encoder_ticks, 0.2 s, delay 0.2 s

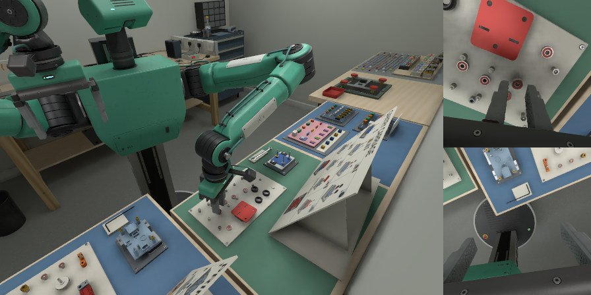R joints 125 46 -79 122 -49 106 -96, 363 -178 341, 0 0 -100, 0 -100 0, 110. L joints 108 28 -113 112 99 -71 109, 505 81 43, 0 0 -100, 50 -87 0, 23. Torso joints 556. Camera 891 -115 556, -71 40 -58, 52 85 -5
3476,2576,1146,3431,1494,3252,951,110,3273,2371,765,3326,3180,1239,3292,23,556

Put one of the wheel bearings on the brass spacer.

3475,2576,1146,3431,1494,3252,951,110,3271,2372,763,3326,3177,1241,3292,23,556
